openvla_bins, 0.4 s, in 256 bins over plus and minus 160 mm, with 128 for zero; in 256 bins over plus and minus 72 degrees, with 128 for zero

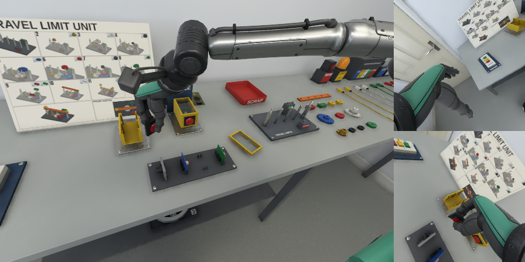R -107 -15 419, -5 76 64, -77 -44 46, 10, tips 15 33 124, 24 58 125, 7 58 125, -10 42 56, -21 41 51. L -482 76 -43, -9 74 67, 35 66 -67, 96, tips 15 12 123, 21 -106 124, 4 -106 125, -13 -107 122, -28 -104 102. Base. Head -21 28. Camera 388, 9 -74 -67

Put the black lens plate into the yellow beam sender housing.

84 120 134 124 160 157 0 128 128 128 128 128 128 128 128 128 128 129 127 128 129 127 128 128 128 128 128 128 255 128 128 128 128 128 128 128 128 128 128 128 128 128 128 128 128 128 128 128 128
